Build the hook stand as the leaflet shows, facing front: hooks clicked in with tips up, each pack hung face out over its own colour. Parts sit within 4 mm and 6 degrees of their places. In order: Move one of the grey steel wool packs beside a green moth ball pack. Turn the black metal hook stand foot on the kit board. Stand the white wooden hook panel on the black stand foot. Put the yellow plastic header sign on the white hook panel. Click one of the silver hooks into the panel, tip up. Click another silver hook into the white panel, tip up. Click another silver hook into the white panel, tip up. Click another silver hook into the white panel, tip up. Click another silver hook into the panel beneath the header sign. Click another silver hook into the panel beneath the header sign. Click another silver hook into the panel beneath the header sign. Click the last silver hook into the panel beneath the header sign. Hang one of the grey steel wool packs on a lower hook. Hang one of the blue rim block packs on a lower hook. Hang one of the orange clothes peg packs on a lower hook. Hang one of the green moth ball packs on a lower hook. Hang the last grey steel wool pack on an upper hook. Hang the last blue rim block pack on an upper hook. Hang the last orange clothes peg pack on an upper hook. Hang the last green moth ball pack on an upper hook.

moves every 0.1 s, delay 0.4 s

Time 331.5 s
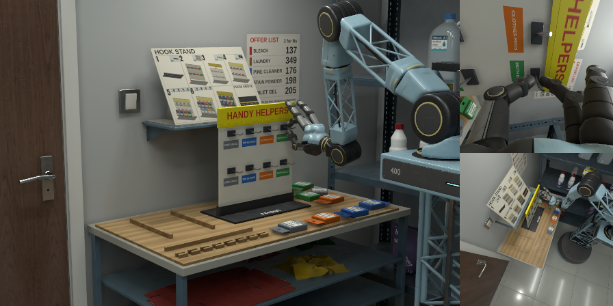C509 R560579875439482577512402486008t500485675i530605672m500517678r470600674e589480791

R504501495t500499500
hold
hold
Ri500501499r500501499
Rt500499500
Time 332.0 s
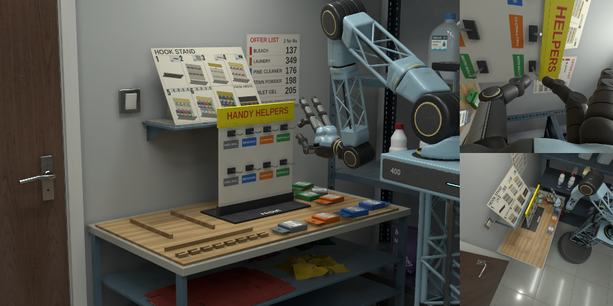C509 R568579864439482577512402486021t500477676i530622659m500521678r470623659e591479791

Rt500490504i500496504m500510503r500497502
Rt500467507i500485511m500532506r500487509
Rt500445504i500473518m500548504r500479514
Rt500446498i500473516m500556497r500476513
Rt500458493i500481510m500539494
Rm500521494r500492502
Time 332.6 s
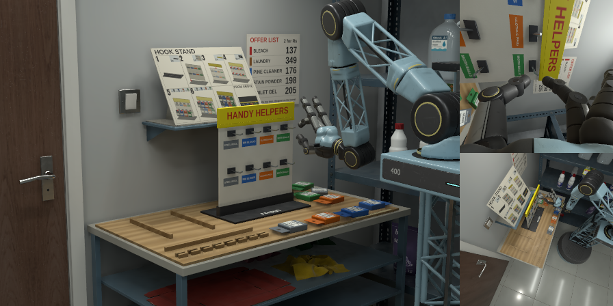C509 R569579864439482577512402486026t500475676i530624657m500524679r470621660e591479791

Rt500489496r500498500
Rm500503499
R499500498t500500499i500497500m500499500r500498500
R493500491496500497500t500504499i500494500m500495500r500495500
R486500482490501493500t500507500i500491500m500491500r500492500
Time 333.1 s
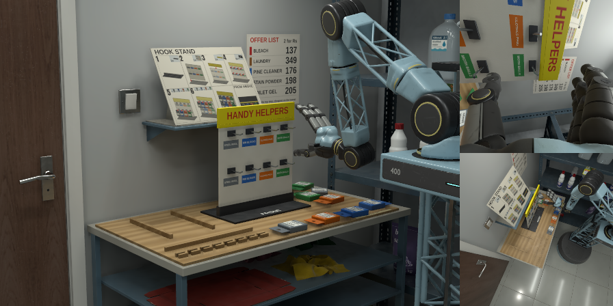C509 R569579864439482577512402486152t500411678i530592677m500588679r470591678e591479791

R480499474485501490500t500509500i500491500m500490500r500491500
R476500469482501489500t500510500i500490500m500490500r500490500
R473502466481500488500t500509500i500490500m500490500r500490500
R468502461481499487500t500507500i500490500m500490500r500490500
R465502456480498488500t500506499i500490499m500489499r500490499e511453445
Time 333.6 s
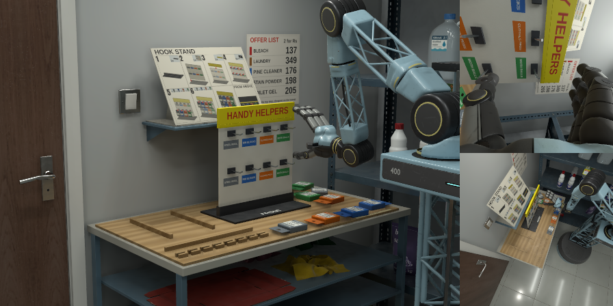C509 R567580862438486578509401490151t500412676i530586678m500586678r470586679e590475787

R462502452479498489500t500506500i500489500m500489500r500490500e515457446
R461502450478498492500t500507499i500489500m500489500r500490500
R460501448477498494500t500508499i500489500m500489500r500489500
R462501447476500496500t500509500i500489500m500489500r500489500
R463500446476501497500t500509500i500495500m500495500r500489500
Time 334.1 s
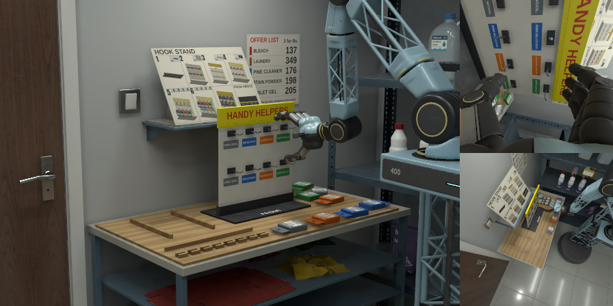C509 R551582843439525575488403523119t500425677i530568678m500568678r470568678e591452762

R463499445477502497500t500510500i500495500m500495500r500495500
R464498445478502496500t500510500i500495500m500496500r500496500
R466497444479502495500t500510500
R468497444480503494500t500501500i500499500r500497500
R469496445481503493500t500503500i500496500m500496500r500496500
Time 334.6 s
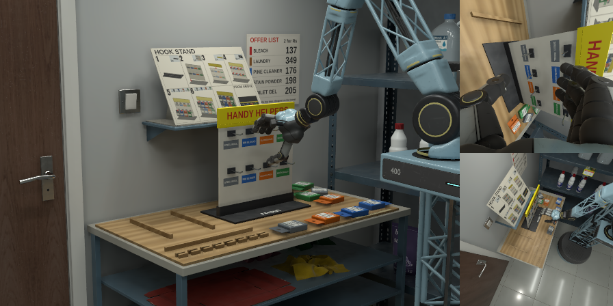C509 R532583817442557559480420557093t500436676i530553678m500552678r470552678e598437741

R471496448483503493500i500499500m500499500r500499500
R477495457487502494500t500501500
R482496465490502494500t500505500i500498500m500499500r500499500
R485496469491502494500t500501500i500501500m500501500r500501500
R483496465490503493500t500501500i500501500e492501483
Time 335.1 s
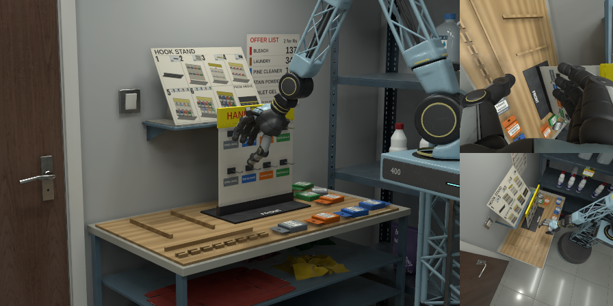C509 R515583789450578538478447582079t500445676i530548678m500548678r470547678e602431726

R481494458489504492500t500501500e492502483
R478492451489505490500e489503482
R477491445488505488500
R477490442489506486500
R477488440489507484500
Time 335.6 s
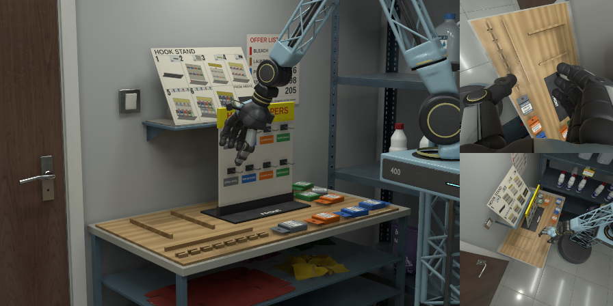C509 R507581771459588525478464591075t500448676i530547678m500547678r470547678e598431715

R478487438490508482500
R480486438491509481500
R482486438493510482500
R483484437494510484500
R486483436497511489500
